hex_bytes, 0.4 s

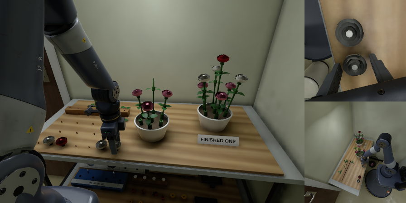R -155 439 476, 0 100 0, -1 0 100, 54. Base. Camera 477, -2 48 88, 100 4 0

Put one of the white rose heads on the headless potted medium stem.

8077FA831800800800B45800800800
